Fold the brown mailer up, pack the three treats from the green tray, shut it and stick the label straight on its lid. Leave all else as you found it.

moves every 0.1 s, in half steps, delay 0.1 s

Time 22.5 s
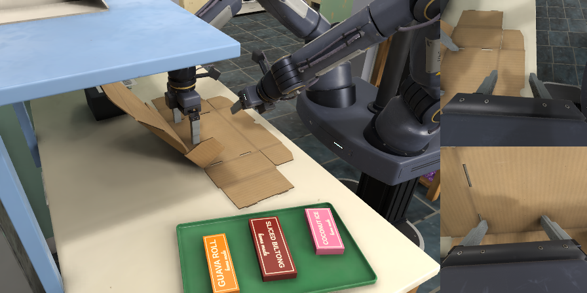C535 R475635460500600500547500412109e521550518 L515627477462570560588507546065e589533411

hold
L500500500
hold
L499508502
R502520501 L500526504
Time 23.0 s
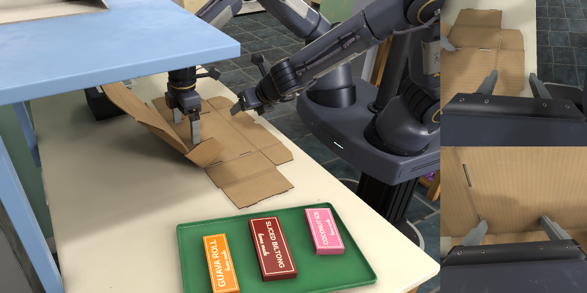C535 R475635460500600500547500412109e521550518 L515628478462570560588507547065e586535411

R502522501 L498532504
R502526501 L497524501
L491510495
R501528503 L486504493498498499500
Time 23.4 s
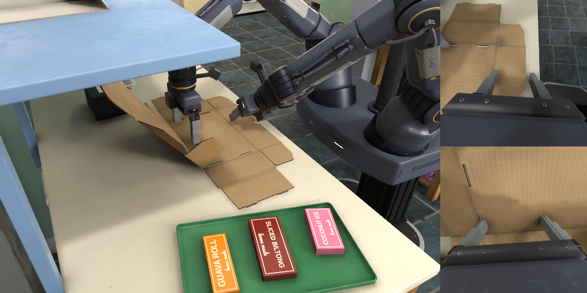C535 R475635460500600500547500412109e521550518 L514633478462570560588507546065e582538409

L481504488
L481502488
L488500493
L489494494
